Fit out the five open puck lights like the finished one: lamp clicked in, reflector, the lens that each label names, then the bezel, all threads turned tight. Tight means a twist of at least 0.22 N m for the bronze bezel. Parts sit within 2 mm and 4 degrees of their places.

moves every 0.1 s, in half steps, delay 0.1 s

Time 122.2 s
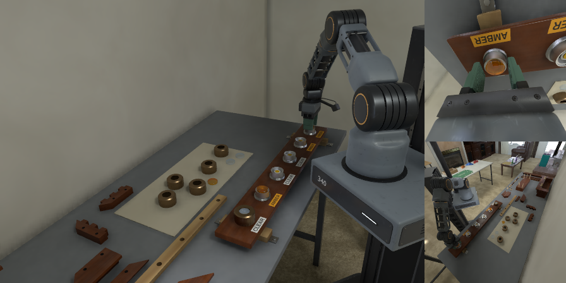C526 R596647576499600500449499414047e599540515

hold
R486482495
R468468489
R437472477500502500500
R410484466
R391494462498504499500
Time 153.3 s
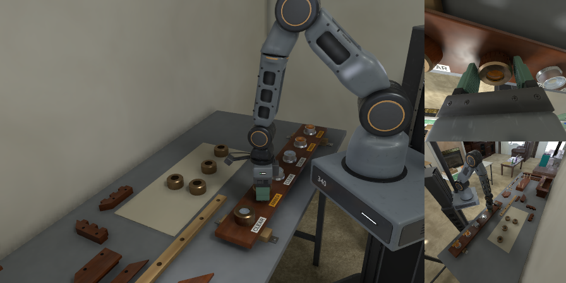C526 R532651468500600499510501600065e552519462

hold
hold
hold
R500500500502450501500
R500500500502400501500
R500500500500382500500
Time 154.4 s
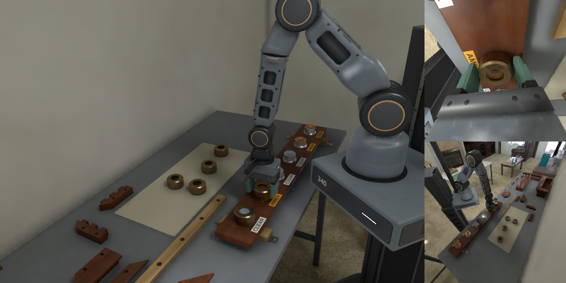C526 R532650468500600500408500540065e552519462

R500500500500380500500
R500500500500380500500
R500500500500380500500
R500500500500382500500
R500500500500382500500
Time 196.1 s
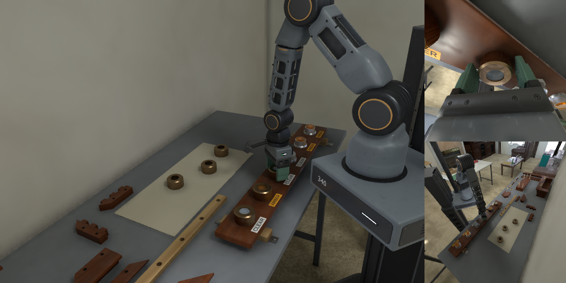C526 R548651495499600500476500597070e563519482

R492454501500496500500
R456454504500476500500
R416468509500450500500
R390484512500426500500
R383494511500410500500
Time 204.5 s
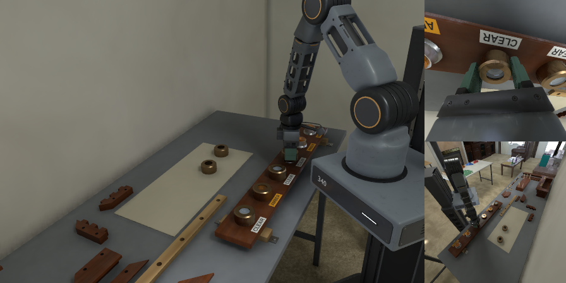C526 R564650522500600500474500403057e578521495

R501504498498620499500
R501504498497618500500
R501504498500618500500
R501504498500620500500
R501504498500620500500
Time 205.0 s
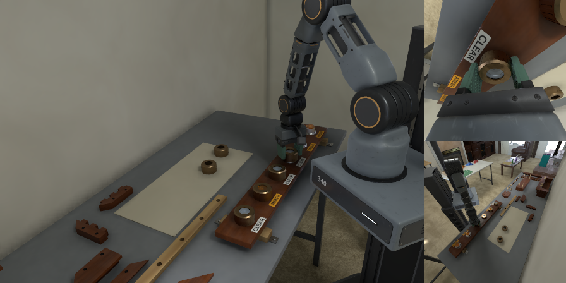C526 R564650522500600500402500479057e578521495

R501504498500618500500
R500504497500618500500
R500504497500620500500
R500504497499620502500
R498504499499620502500
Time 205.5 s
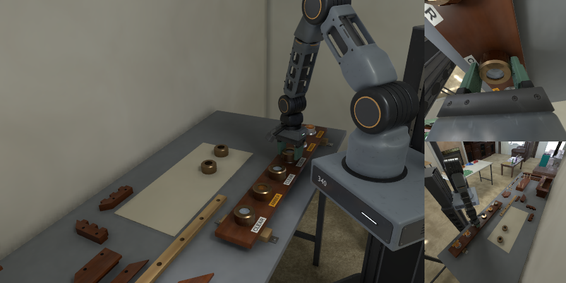C526 R564650522500600500437500578057e578521495

R498504499498620499500
R498504499498618499500
R500504500498618499500
R500504500500620500500
R500504500500612500510
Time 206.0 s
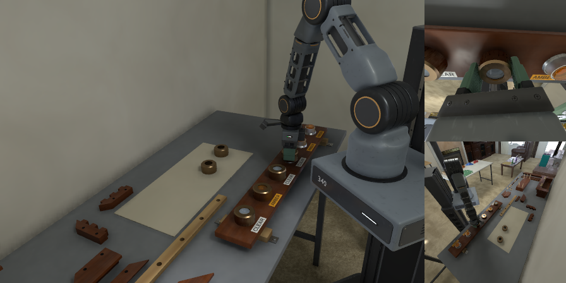C526 R564650522500600500541500591057e578521495

R500504500500574500508
R500504500500532500500
hold
hold
R498500499500502500500
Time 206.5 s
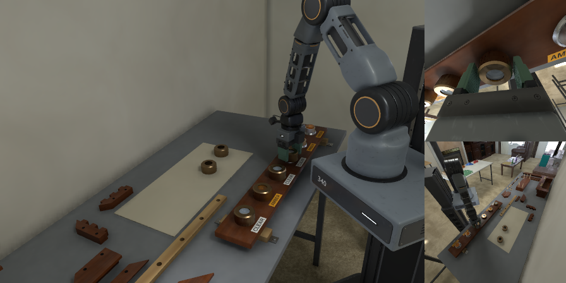C526 R564650522500600500576500565065e578522495

hold
hold
hold
R502500501500450500500
R502498501500400500500
R500500500500382500500
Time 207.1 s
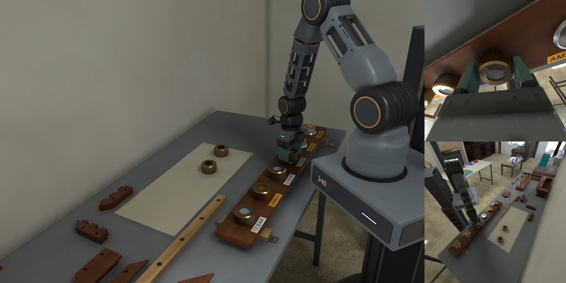C526 R564650522500600500567500574065e578522495

R500500500499380502500
R500500500499380502500
R500500500500380500500
R500500500502380501500
R500500500502380501500
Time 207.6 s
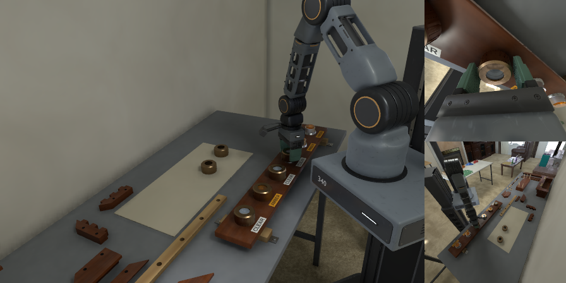C526 R564650522500600499463501593065e578522495

R500500500500380500500
R500500500500380500500
R500500500500380500500
R501500498500380500500
R500500500500380500500
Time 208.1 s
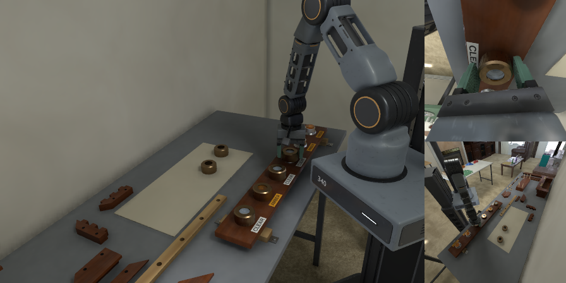C526 R564650522500600500400500507065e578522495

R500500500500380500500
R500500500500380500500
R500500500500380500500
R500500500499380502500
R500500500499380502500
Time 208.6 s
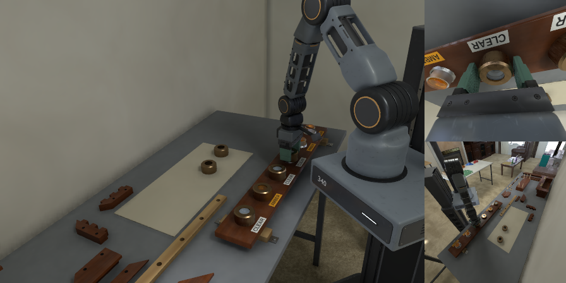C526 R564650522500600500450500413065e578522495

R500500500502380501500
R500500500502380501500
R500500500500380500500
R500500500500388500488
R500500500500428500500
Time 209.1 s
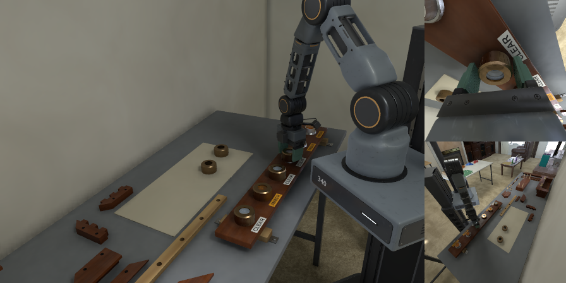C526 R564650522500600499557500418065e578522495

R500500500500478500500
R500500500500542500500
R500500500500592500500
R500500500500616500500
R500500500500620500500
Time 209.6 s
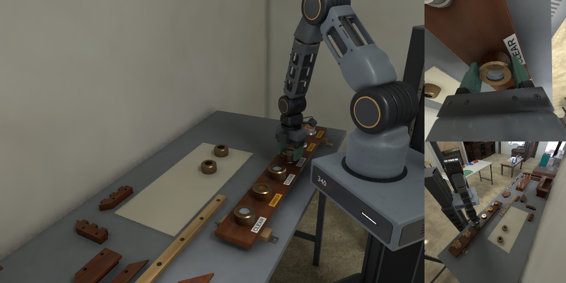C526 R564650522500600499555500417057e578522495

R500500500500620500495
R500500500498620499500
R500500500498620499500
R500500500498620499500
R500500500498618499500
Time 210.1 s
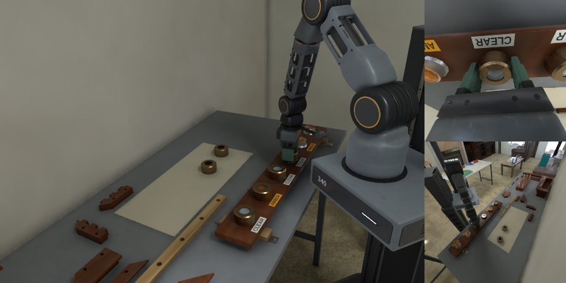C526 R564650522499600500449499414057e578522495

R500500500498618499500
R500500500500620500500
R500500500500620500500
R502500501500620500500
R502500501500620500500
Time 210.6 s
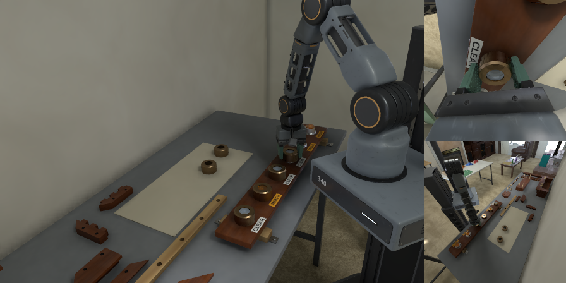C526 R564650522499600500400499508057e578522495

R502500501498620499500
R502500501498620499500
R502500501498620499500
R503500500498620499500
R503500500498620499500
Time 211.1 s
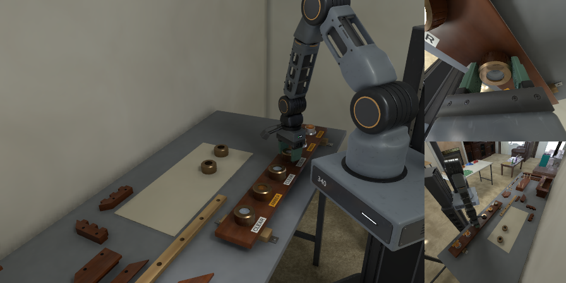C526 R564650522499600500464500593057e578522496

R503500500498620499500
R503500500498620499500
R503500500498612499510
R501500498498572499508
R501500498497532500500
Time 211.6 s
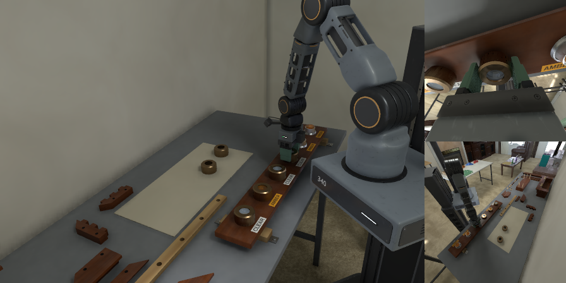C526 R564651522499600500566500575057e578522495

hold
hold
hold
hold
hold
R500500500500450500500
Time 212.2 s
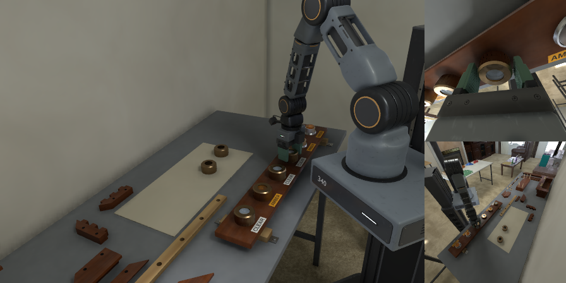C526 R564651522499600499576501565065e578522496

R500500500501400498500
R500500500500382500500
R500500500500380500500
R500500500502380501500
R498498499500380500500
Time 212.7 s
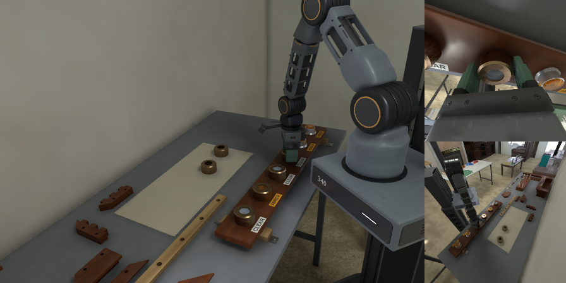C526 R564651522500600500494500600065e578522496

R500498500500382500500
R500500500499382502500
R501500498499380502500
R500500500500380500500
R500500500500380500500
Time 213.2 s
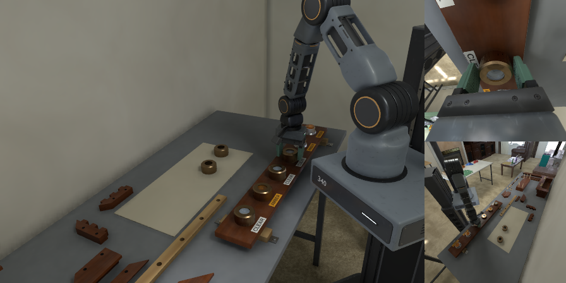C526 R564650522499600499408500539065e578522495

R500500500500380500500
R500500500500380500500
R500500500500380500500
R500500500500380500500
R500500500500380500500
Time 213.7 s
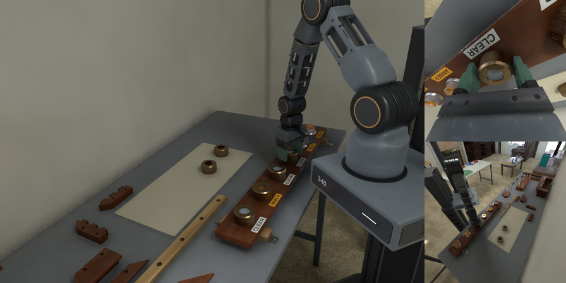C526 R564650522500600500425500434065e578522495

R500500500499380502500
R500500500499380502500
R500500500502380501500
R500500500502380501500
R500500500500380500500
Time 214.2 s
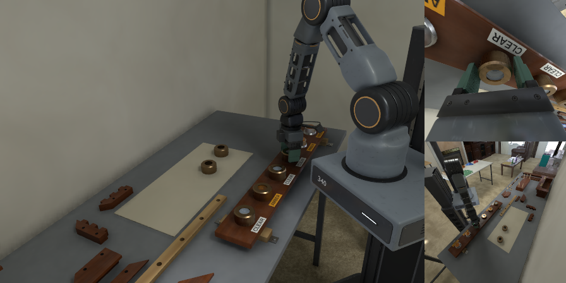C526 R564651522499600500527500404065e578522496

R500500500500388500488
R500500500500428500500
R500500500500478500500
R500500500500542500500
R500500500500592500500
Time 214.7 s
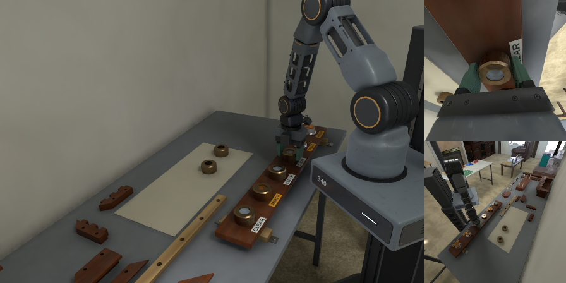C526 R564651522500600499577500436058e578522496

R500500500500616500500
R500500500500620500500
R500500500500620500494
R500500500498620499500
R500500500498620499500
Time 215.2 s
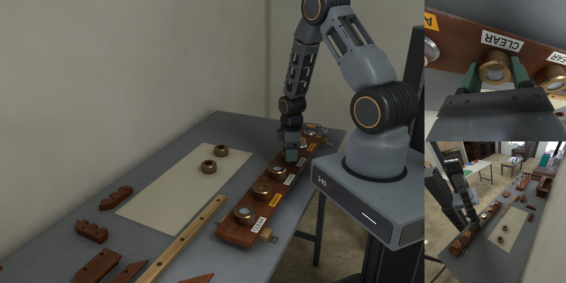C526 R564651522499600500481500402057e578522496

R500500500498620499500
R500500500500620500500
R500500500500620500500
R500500500500620500500
R500500500500620500500
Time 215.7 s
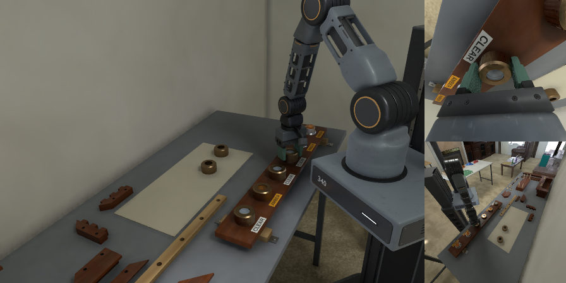C526 R564651522500600500403500475057e578522496

R500500500500620500500
R500500500498620499500
R500500500498620499500
R500500500498620499500
R500500500498620499500
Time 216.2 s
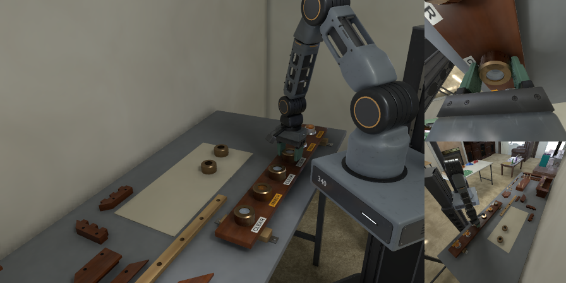C526 R564651522499600500435500576057e578522496

R501500498498620499500
R501500498498620499500
R501500498498620499500
R501500498498620499500
R500500500498612499510
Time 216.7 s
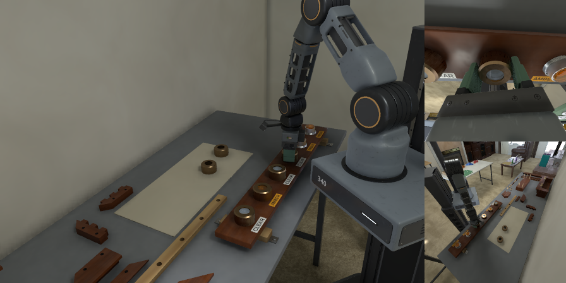C526 R564651522500600500540500592057e578522496

R500500500500574500508
R500500500500532500500
hold
hold
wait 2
R500500500499450502500
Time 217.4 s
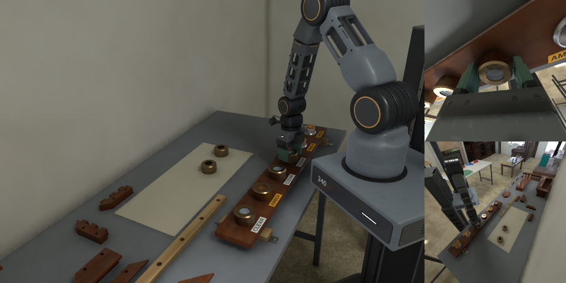C526 R564651522500600500576500565065e578522496

R500500500499400502500
R500500500500382500500
R498498499500380500500
R498498499502380501500
R500500500502380501500
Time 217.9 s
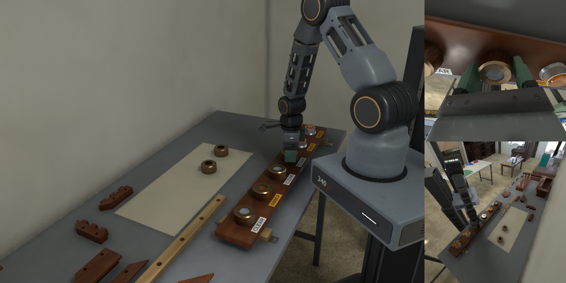C526 R564651522500600499506501600065e578522496

R503500500500380500500
R500500500500380500500
R500500500500380500500
R500500500500380500500
R500500500500380500500
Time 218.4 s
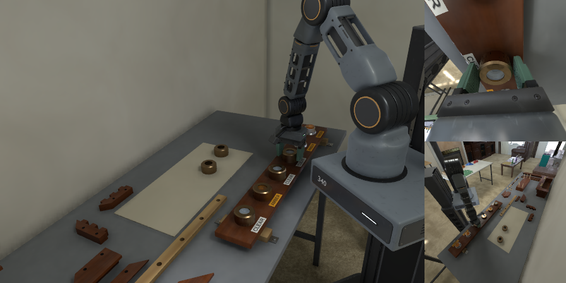C526 R564651522500600500413500549065e578522496

R500500500500380500500
R500500500500380500500
R500500500500380500500
R500500500500382500500
R500500500500380500500
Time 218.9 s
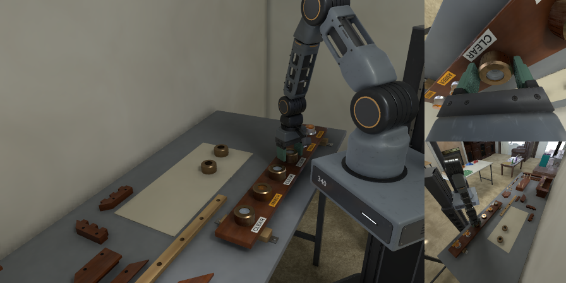C526 R564651522500600500418500443065e578522496

R500500500500380500500
R500500500500380500500
R500500500500380500500
R500500500500388500488
R500500500500428500500
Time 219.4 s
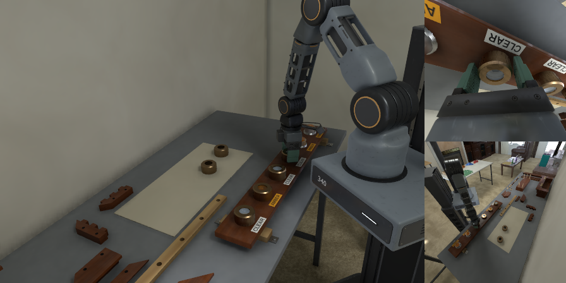C526 R564651522500600500516500401065e578522496

R500500500500478500500
R500500500500540500500
R500500500500590500500
R500500500500614500500
R500500500500618500500
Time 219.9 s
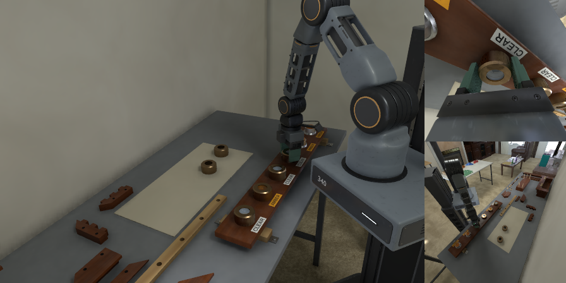C526 R564651522500600500515500401057e578522496

R500500500500618500495
R500500500500618500500
R500500500500616500500
R500500500500616500500
R500500500500618500500
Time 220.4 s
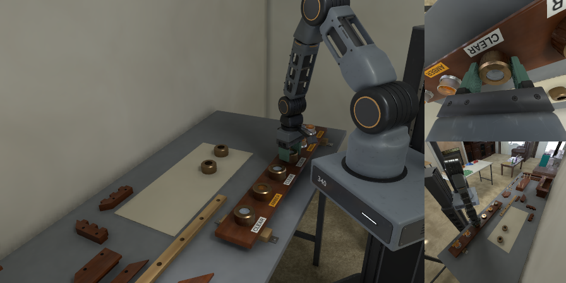C526 R564651522500600500419499442057e578522496

R500500500498618499500
R500500500498618499500
R500500500500618500500
R500500500500616500500
R501500498498616499500
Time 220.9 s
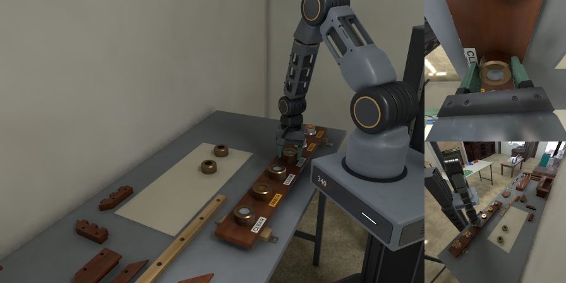C526 R564651522499600500411499546057e578522496

R501500498498618499500
R501500498498614499500
R501500498498590499500
R501500498498566499500
R501500498500544500500
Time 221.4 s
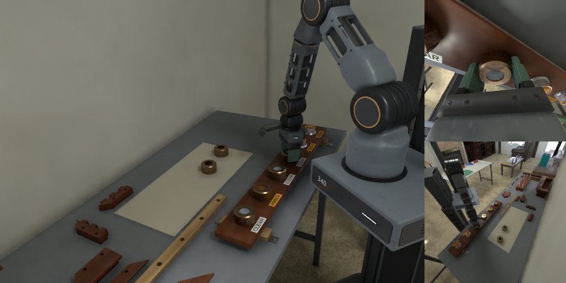C526 R564651522499600500490500600058e578522496

R500500500500524500500
R501500498498510499500
hold
hold
R498500499500512500500
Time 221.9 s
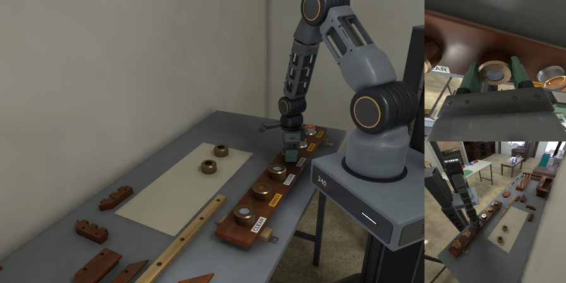C526 R564651522500600500511500599057e578522496

R498500499500522500500
R501500498500524500500
R501500498500518500500
R501500498500512500500
hold
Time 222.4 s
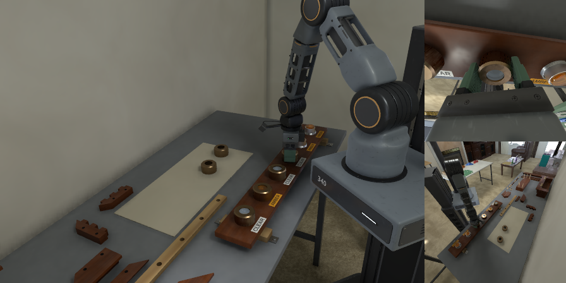C526 R564651522500600500523500597058e578522496

hold
R501500498500504500513
hold
hold
hold
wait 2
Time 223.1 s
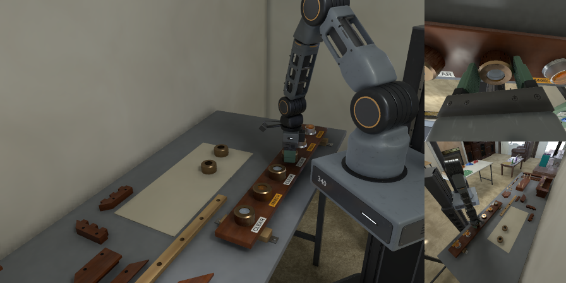C526 R564651522500600500525500597069e578522496

R499494502
R499474502
R492454501500494500500
R459456501500470500500
R424470505500444500500
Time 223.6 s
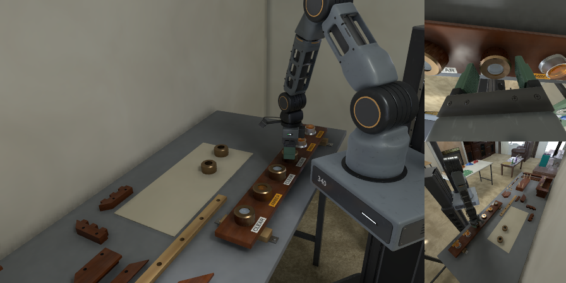C526 R564646522500600500524500597070e579519492

R405484506500422500500
R404492504499408502500
R404498504499402502500
R402500506500400500500
R405502506500400500500
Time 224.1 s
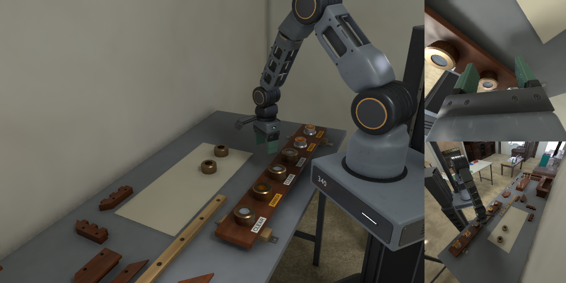C526 R540641523499600499453500588070e569520488

R406502504499400502500
R405500506499402502500
R404500504500402503500
R404502504502400501500
R406506504502402501500
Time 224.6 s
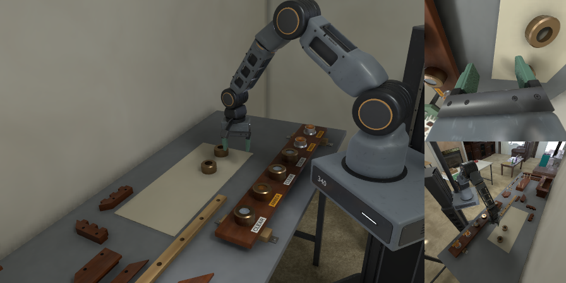C526 R514641524500600499401500515070e556529487

R409514504500412500500
R416522504499426502500
R442530504499454502500
R469532501502482501500
R489520502502496501500
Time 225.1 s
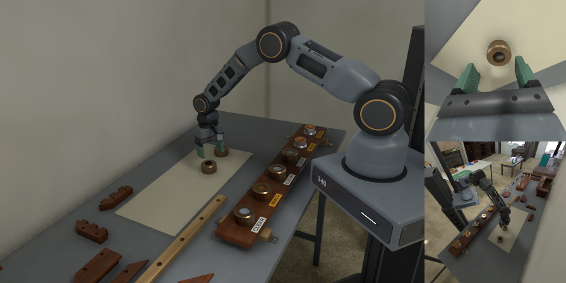C526 R492646525500600499416499445070e545543487

hold
R500500500
hold
R500502500
R500518500
R500534500
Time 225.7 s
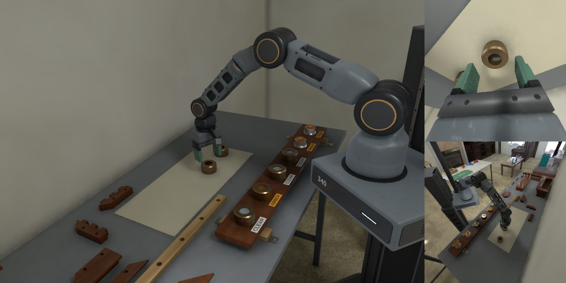C526 R490648525499600499417499444070e544546487

R500542500
R500540500
R500530500
R500520500500500500481
R500510500
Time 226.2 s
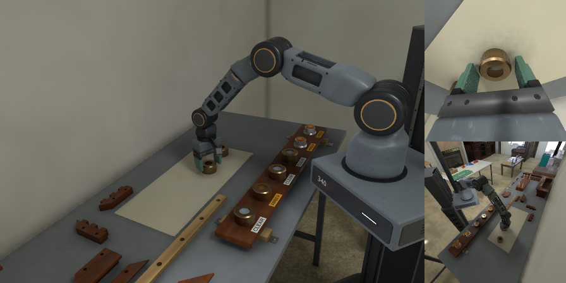C526 R490658525500600499417499444070e542553489

hold
R500500500
hold
hold
R500500500
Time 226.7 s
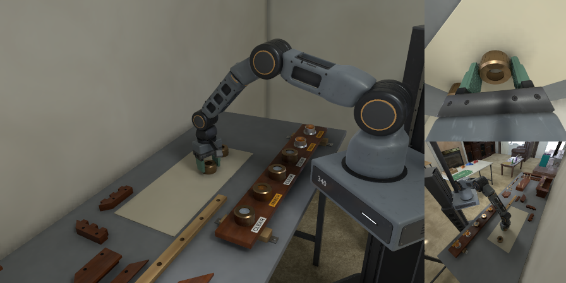C526 R490659525500600499417499444057e542554489

hold
R500500500500500500494
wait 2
R502474501500498500500
R506444502500492500500
R525418507500466500500
R552410514500438500500
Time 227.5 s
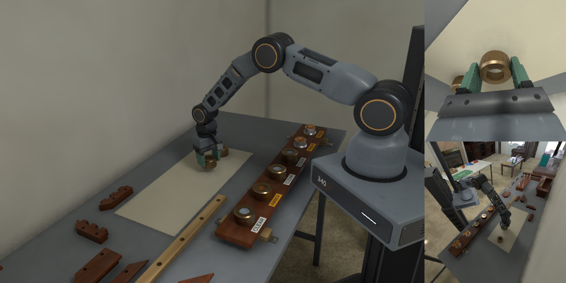C526 R491652526499600500421499439056e543549488

R583426523500418500500
R609454528498404499500
R624480532498398499500
R629492533501396498500
R629498533501396498500
